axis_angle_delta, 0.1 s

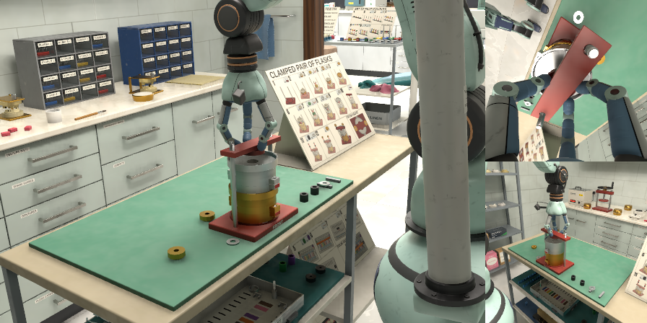R 379 12 187, -2 -2 -100, 100 2 -2, 36, tips 0 -32 146, 15 15 144, -18 15 144. Base. Camera -246 839 499, 58 -75 -32, -80 -60 -4

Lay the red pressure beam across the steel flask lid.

position: -0.1 0.1 0.2; rotation: -0.96 -0.27 -0.03 2.0; gripper: 2.1; thumb: 0.0 2.7 -1.2; index: -2.3 -1.9 -1.8; middle: 2.3 -1.9 -1.7
